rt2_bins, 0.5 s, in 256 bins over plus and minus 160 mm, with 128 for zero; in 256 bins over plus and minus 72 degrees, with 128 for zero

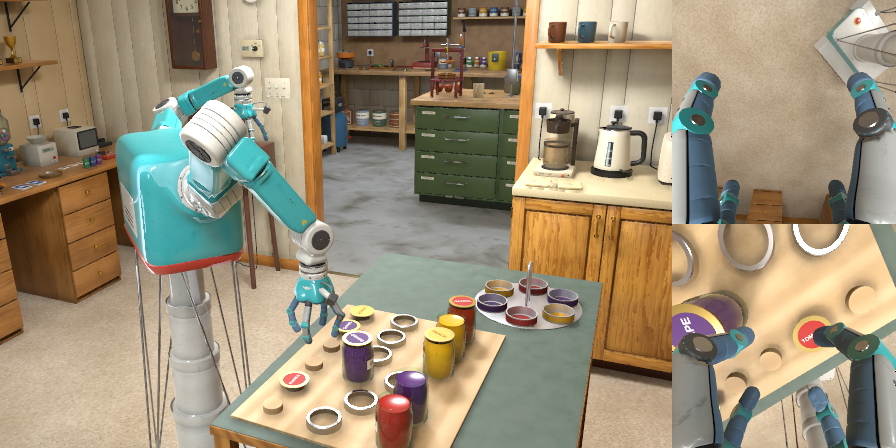R 152 -547 985, -1 -1 -100, -71 71 0, 69, tips 0 -41 123, 41 0 123, 0 41 123, -41 0 124. L 344 439 1204, 0 0 -100, 0 -100 0, 126, tips 0 73 123, 73 0 123, 0 -73 123, -73 0 123. Base. Camera -334 -1674 1645, 41 85 -33, 90 -44 -3

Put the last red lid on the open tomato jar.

0 95 140 87 128 127 113 117 128 128 128 128 128 128 128 128 128 128 128 128 128 128 128 128 128 128 0 128 128 128 128 128 128 128 128 128 128 128 128 128 128 128
